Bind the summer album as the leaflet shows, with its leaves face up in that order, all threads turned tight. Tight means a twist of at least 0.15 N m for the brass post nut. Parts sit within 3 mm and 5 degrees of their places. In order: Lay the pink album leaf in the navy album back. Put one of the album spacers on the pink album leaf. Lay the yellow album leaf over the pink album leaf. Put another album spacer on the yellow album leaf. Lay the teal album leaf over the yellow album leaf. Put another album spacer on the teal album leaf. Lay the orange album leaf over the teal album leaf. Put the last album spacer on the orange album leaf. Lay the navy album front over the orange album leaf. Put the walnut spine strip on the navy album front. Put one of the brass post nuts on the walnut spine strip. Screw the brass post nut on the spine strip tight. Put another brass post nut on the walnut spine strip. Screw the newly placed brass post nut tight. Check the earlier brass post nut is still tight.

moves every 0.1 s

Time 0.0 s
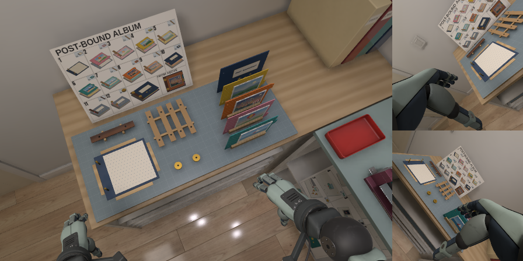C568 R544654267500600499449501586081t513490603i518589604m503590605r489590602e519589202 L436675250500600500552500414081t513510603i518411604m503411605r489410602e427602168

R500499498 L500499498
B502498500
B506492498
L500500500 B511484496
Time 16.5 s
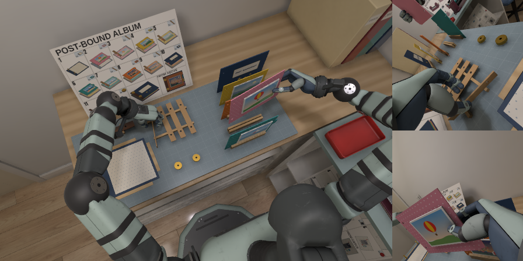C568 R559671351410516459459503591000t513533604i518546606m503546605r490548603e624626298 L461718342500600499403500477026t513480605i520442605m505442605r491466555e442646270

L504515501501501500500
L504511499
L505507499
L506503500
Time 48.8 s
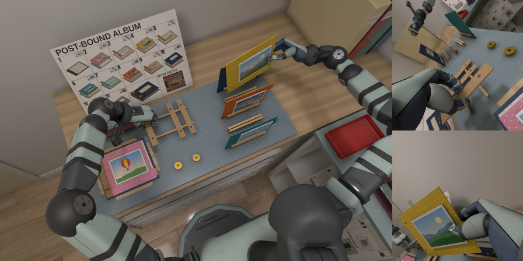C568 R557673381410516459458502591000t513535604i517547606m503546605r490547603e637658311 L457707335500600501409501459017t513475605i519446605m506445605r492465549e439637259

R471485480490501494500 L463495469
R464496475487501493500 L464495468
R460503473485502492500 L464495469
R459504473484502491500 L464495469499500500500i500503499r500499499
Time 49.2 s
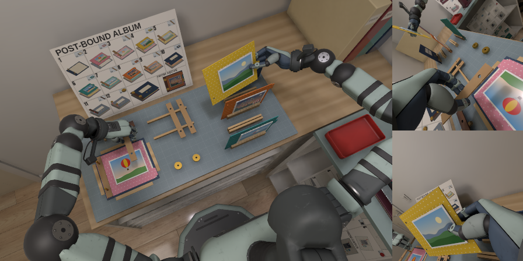C568 R541672370411518457462525589000t513535604i517547606m503546605r490547603e635648308 L442705321500600502409500459017t513475605i519446605m506445605r492465549e434634247

R459504472484502491500 L464495469
R459504472485502492500 L464495469
R459504473485502492500 L466495470
R459504473485501492500 L469496473500500501500
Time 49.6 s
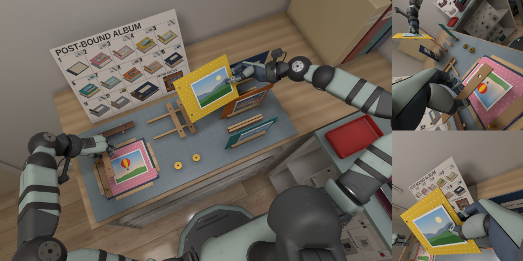C568 R523674358413519455469550581000t513535604i517547606m503546605r490547603e626637309 L426703308500600501409500459017t513475605i520446605m506445605r492464548e431633237

R459505473484501492500 L477497479
R460507473484502491500 L485497487
R461511474485502491500 L493498494
R462515474485502492500
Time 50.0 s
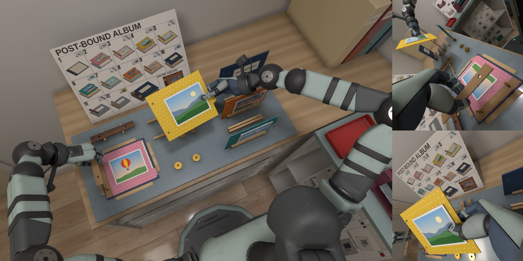C568 R505678346414520452480571567000t513535604i517547606m503546605r490547603e611629312 L420703303499600501409500459017t513475605i520446605m506445605r492464548e430633233

R464520475484502492500
R465523475484501492500 Li500502500m499504498
R465525475485501492500
R464526475485502492500
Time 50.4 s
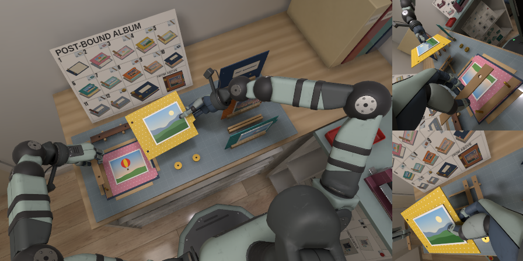C568 R489689335416519450491587548000t513535604i517547606m503546605r490547603e594628317 L420703303499600501409500459016t513475605i520445605m505446605r492464548e430632233

R465525476485502492500
R465525475484502492500
R465525475484502492500 Li500503499m500502499
R466525476485501492500
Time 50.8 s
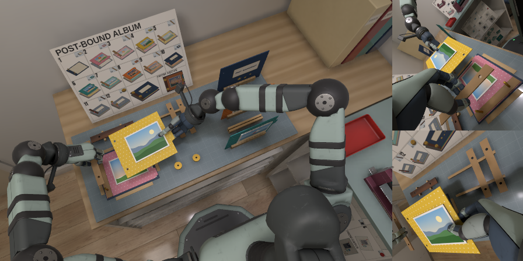C568 R473700324417518447505597526000t513535604i517547606m503546605r490547603e576633322 L420703303499600501409500459017t513475605i520446605m505446604r492464548e430632233

R468524477486501493500
R471522479487502494500
R478516484490502495500
R486510490494501497500
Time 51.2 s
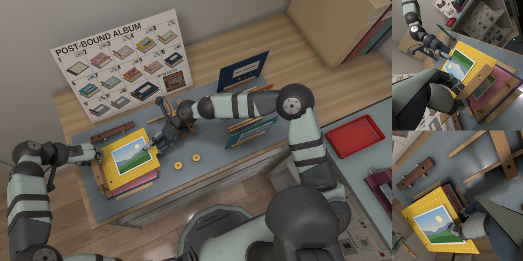C568 R461708317417517446514599509000t513535604i517547606m503546605r490547603e561642324 L420703303499600501409500459017t513475605i520446605m505446604r492464548e430632233

R495504495497500499500
R500500498
hold
hold
hold
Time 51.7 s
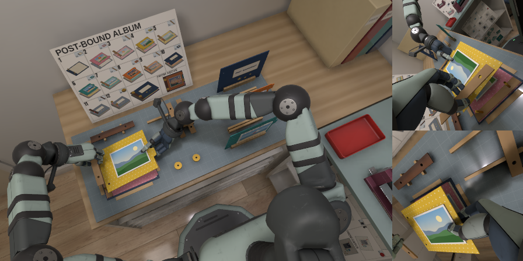C568 R460710315418516446515599507000t513535604i517547606m503546605r490547603e559644324 L420703303499600501409500459017t513475605i520446605m505446604r492464548e431632233

hold
R502499500 L502499499
R504500501 L503499499
hold
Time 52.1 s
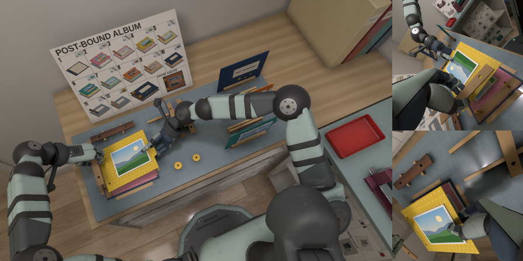C568 R460710316418516446515599507000t513535604i517547606m503546605r490547603e559644324 L421703303499600501409500459017t513475605i520446605m505446604r492464548e431632233

hold
hold
R498500498502500500500
R495502495504501500500
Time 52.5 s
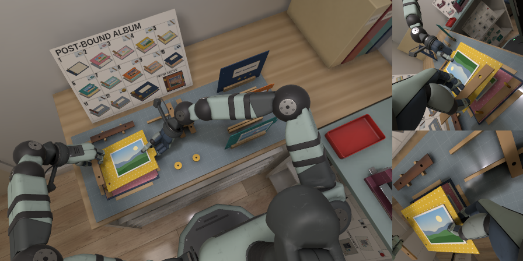C568 R459710315418518446515598509000t513535604i517547606m503546605r490547603e559644324 L421703303499600501409500459017t513475605i520446605m505446604r492464548e431632233

R492504493506501500500
R490505492508501500500
R491504493508501499500
R494503494505501499500
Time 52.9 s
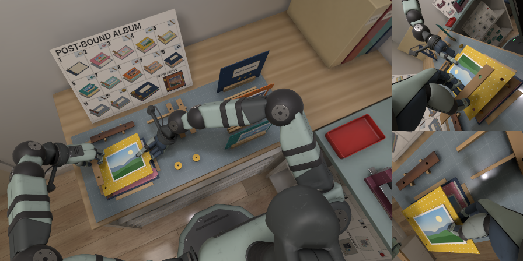C568 R455713312417524449516597519000t513535604i517547606m503546605r490547603e554642320 L421703303499600501409500459017t513475605i520446605m505446604r492464548e431632233

R497501497
R500500499501500501500
R502499500
hold
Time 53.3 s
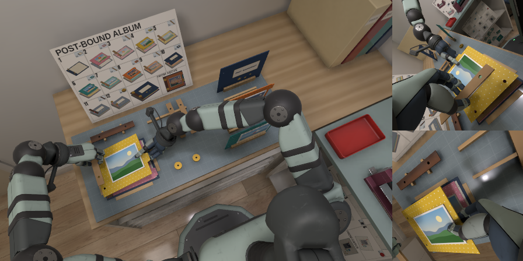C568 R454713312417524450516597520000t513535604i517547606m503546605r490547603e552642319 L421703303499600501409500459017t513475605i520446605m505446604r492464548e431632233

hold
hold
R501500500
hold
R502501500
